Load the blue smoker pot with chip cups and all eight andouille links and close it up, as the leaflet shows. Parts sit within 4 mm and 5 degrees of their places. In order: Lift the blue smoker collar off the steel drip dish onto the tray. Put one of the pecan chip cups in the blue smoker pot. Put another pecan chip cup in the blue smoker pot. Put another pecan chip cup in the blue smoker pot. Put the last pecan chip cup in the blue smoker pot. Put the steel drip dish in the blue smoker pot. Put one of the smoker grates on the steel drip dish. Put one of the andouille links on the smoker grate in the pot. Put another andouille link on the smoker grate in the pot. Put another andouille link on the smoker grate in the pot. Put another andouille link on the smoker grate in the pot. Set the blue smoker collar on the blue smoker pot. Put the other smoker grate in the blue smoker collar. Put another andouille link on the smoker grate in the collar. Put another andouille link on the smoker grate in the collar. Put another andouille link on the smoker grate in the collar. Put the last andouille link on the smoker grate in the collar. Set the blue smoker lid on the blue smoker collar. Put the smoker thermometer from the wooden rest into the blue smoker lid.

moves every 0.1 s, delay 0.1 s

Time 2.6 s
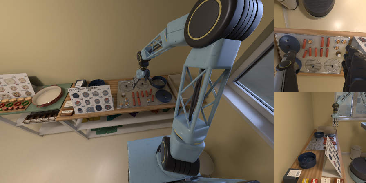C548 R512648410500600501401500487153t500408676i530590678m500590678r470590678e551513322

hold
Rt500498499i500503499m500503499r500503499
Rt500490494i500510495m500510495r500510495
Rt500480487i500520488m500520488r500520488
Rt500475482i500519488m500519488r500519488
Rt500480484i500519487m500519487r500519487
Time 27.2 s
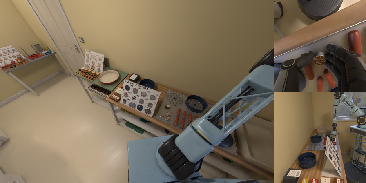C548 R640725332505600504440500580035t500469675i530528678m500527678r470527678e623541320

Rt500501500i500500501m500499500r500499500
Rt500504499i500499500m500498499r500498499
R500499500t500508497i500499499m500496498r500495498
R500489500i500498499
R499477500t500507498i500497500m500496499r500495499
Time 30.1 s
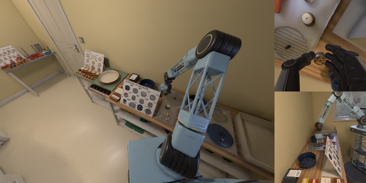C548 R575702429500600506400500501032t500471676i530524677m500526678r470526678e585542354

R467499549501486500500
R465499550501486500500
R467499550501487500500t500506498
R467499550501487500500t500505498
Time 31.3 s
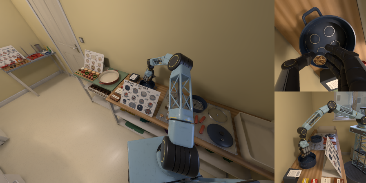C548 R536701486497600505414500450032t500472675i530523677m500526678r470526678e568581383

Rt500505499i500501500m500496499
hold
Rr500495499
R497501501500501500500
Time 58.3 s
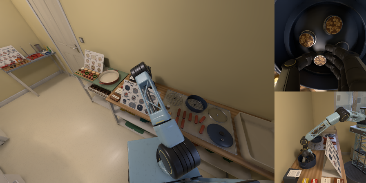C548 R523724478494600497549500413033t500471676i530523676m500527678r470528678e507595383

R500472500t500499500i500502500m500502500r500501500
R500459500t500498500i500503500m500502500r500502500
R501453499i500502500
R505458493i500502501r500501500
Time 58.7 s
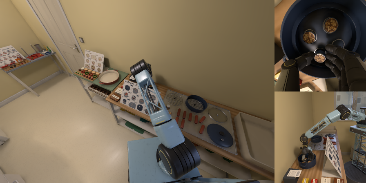C548 R523714478494600497549501413036t500470676i530525676m500529678r470529678e507589381

R511468484499499500500t500499500i500503501
R521480472499497500500i500503501
R529488461499496500500t500499500e502466484
R535497455500496500500i500502501
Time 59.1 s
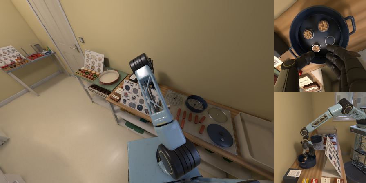C548 R528700472494600497550500414038t500469676i530528677m500529678r470530678e507575376

R537502454500496500500
R539506454499495500500
R539507454499495500500
R538507454499495499500
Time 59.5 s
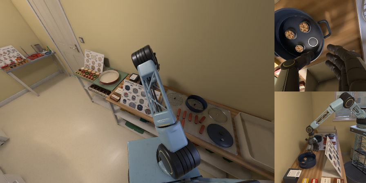C548 R543700453494600497556501417039t500468676i530530678m500529678r470530678e511562370

R538507454499496499500
R538507453499496500500
R538507453499496500500
R537507453500495500500
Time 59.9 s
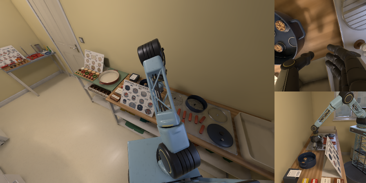C548 R558704434494600496561501421039t500468676i530530678m500529678r470530678e520554367

R535507453500495499500
R535507452499496499500
R534508451499496500500
R533508450499496500500e527489494
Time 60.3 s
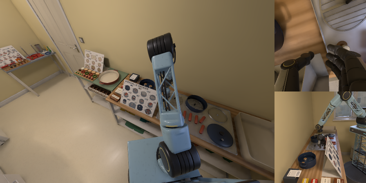C548 R573707415495600496566500425039t500468676i530530678m500529678r470530678e530547364

R532507449499496500500e528489493
R528507448500496500500e530489492
R525507449500496500500e532489492
R522506455499496500500e529491492
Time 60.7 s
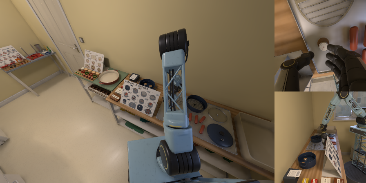C548 R586710394495600496570501429039t500468676i530530678m500529678r470530678e543542361

R516504465499497500500e523494493
R508502480
hold
R500500500
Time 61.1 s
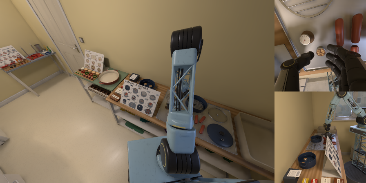C548 R592712380495600495573501432039t500468676i530530678m500530678r470530678e553538358

hold
hold
R500500500
R500502500t500499500i500501500m500502500r500501500
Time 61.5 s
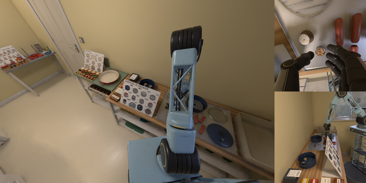C548 R593712380495600495573500432039t500468676i530530678m500529678r470530678e553539358

R500511500t500498500i500502500
R501521500
R501526500i500501500r500501500
R500525500
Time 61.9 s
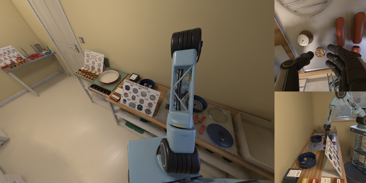C548 R593716380495600495573500432042t500467676i530531678m500531678r470531678e555541360

R500518500
R499513499
R500506499
hold
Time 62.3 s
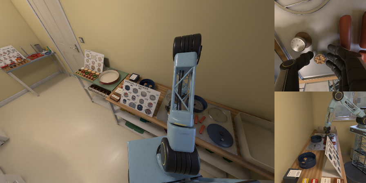C548 R593724380495600495573500432042t500466676i530532678m500531678r470531678e560547365

R499501500
hold
R500501500
Rt500504500i500497500m500496500r500496500
Rt500506500i500495500m500495500r500495500
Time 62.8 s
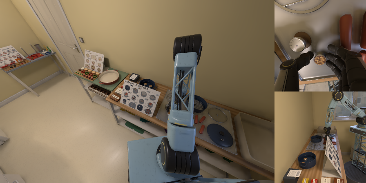C548 R593724380496600495573500432042t500466676i530531678m500531678r470531678e560547365

Rm500495500r500495500
Rt500505500i500496500m500495500r500495500
Rt500500499i500496501m500499500r500499500
Rt500503499i500501500m500499499r500498499
Rt500507498i500499500m500497499r500497499
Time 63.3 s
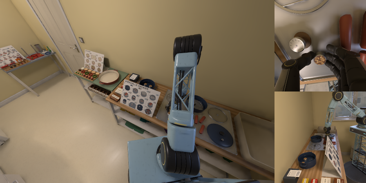C548 R593724380495600495573500432034t500470676i530527678m500527679r470527679e560547365

Rt500511497i500498499m500495498r500495498
R500495500t500511497i500497500
R500484500i500496499m500494498r500494498
R499472501500499500500t500506498i500499500m500495499r500495499
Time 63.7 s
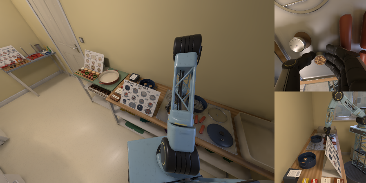C548 R593724380495600495573500432032t500472676i530526677m500527678r470528678e560547365

R498464503
R496464511500496500500r500494499
R493469522500492500500t500507498m500494499
R487477535499488500500t500508498i500499500r500493499
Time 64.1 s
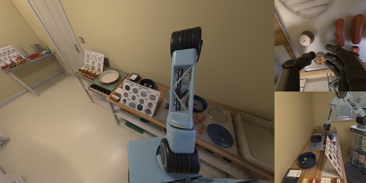C548 R592711381495600495574500433032t500472676i530525677m500528678r470528678e552539358

R482484544499484500500m500493498r500493498
R477490550500482500500t500509497
R475494550500481500500
R473497549500481500500r500493498
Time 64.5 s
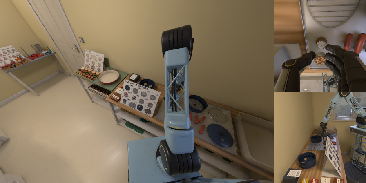C548 R585703398496600494587500450032t500472676i530524677m500527678r470527678e542538358

R470499549500481500500t500508498
R468499547501481500500t500509498
R467498546501481500500
R467498545501481501500
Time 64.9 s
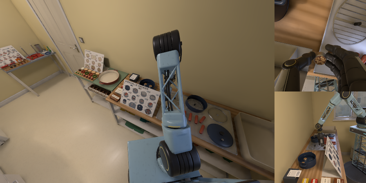C548 R573703417499600493597500475032t500472676i530524677m500527678r470527678e533544362

R467499545500481501500
R466499545500481500500t500508498
R465498545501481500500t500509497
R465498545501481500500
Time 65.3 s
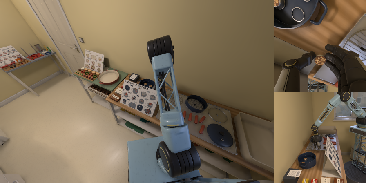C548 R559702436500600492600500502032t500472676i530524677m500527678r470527678e527551366

R466499545501481501500
R466499544501481501500
R467499544501481501500
R471498541501483500500
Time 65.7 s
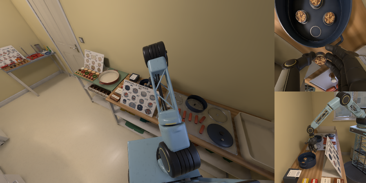C548 R545701454502600493596500529032t500473676i530524677m500527678r470527678e524559372

R476499535500486500500
R484499523500491500500
R494499510501496500500
R499499502t500506498i500501500m500495499r500494498
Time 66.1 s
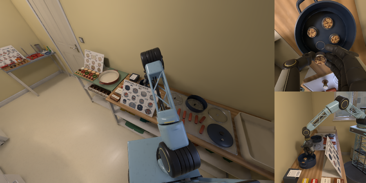C548 R535701468504600493588500548032t500473676i530524677m500527678r470527678e521569377

hold
hold
R500514499
R501528499
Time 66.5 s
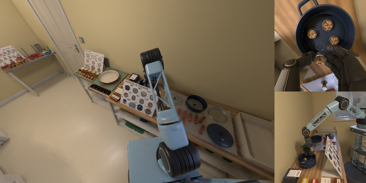C548 R535701469504600494588500548032t500472676i530524677m500527678r470527678e521569377

R500541499
R500543500
R500537499t500507498m500494499
R500528500t500508498i500499500r500493499
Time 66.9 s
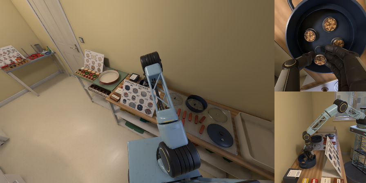C548 R535715469504600494588500548032t500472676i530525677m500527678r470527678e521577381

R500519500t500509497m500493498r500493498
R500513499t500506499i500501500m500495499r500494499
R500506500i500501500
Rt500507498i500501500m500494498
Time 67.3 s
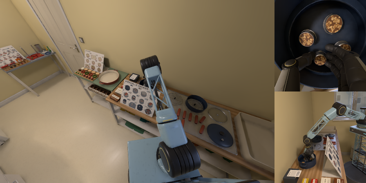C548 R535724469504600494588500548032t500472676i530524677m500527678r470527678e521583383

Rt500508497i500501500r500493498
Rt500509497m500493498
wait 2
R500502499499500501500t500504499i500501500m500497499r500496499
R500501499t500499500i500501500m500500501r500500501
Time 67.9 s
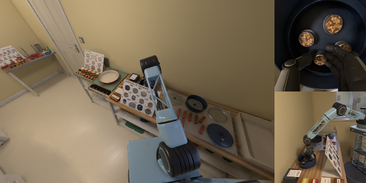C548 R535724469504600495588499548032t500472676i530523677m500527678r470527678e521583383

R501500499m500501500r500501500
R501497499
R501487499t500499500i500502500m500501500r500501499
R500475500i500503500m500501500
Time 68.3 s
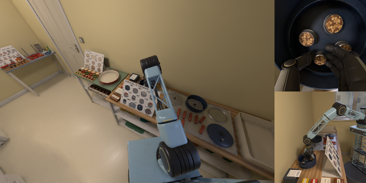C548 R535723469503600494587500548035t500471676i530523676m500528678r470529679e522582383

R500462500t500498500i500503500m500502500r500502500
R500457500t500498500i500503501r500501500
R500458501t500498500i500503501m500501500
R500466500i500503501
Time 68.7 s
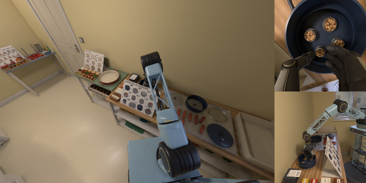C548 R535710469503600494588500548038t500469676i530526677m500530678r470530678e522574379

R499482500
R500495500
R500502500
Ri500501500
